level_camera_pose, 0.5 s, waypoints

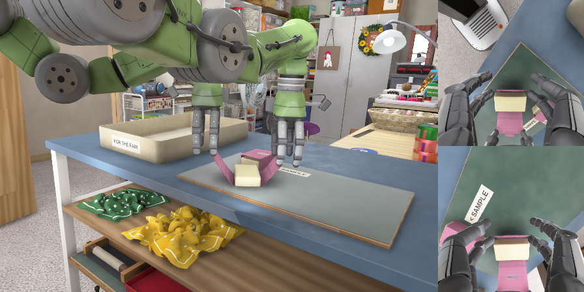R 160 202 697, -1 100 0, -4 0 -100, 66, tips 18 -41 147, 18 40 147, -18 39 146, -18 -39 147. L -24 184 704, 0 100 0, 4 0 100, 65, tips 18 41 147, 18 -40 147, -18 -39 146, -18 39 146. Base. Camera 1117, 1 25 97, 100 -2 0
R540550424499600500496500400066t500500500i500500500m500500500r500500500 L494546426500600500504500600065t500500500i500500500m500500500r500500500 B500500500

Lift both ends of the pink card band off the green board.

R541552424500600500496500400078t500494500i500507500m500506500r500494500 L492548426500600500504500600083t500508500i500491500m500491500r500509501
